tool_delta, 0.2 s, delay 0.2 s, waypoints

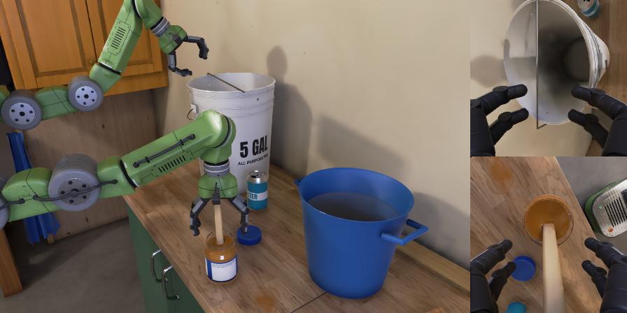R -55 519 755, 0 100 0, -100 0 -2, 100, tips 18 -58 146, 18 58 146, -18 58 147, -18 -58 147. L -133 201 1212, 59 77 25, -71 64 -30, 55, tips 18 36 135, 18 -35 135, -18 -35 135, -18 35 135. Camera 634, -1 40 92, 100 3 0

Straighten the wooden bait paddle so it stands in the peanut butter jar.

R495499506501500499500t500500500i500500500m500500500r500500500 L501500500499500499501t500501500i500500500m500500500r500500500
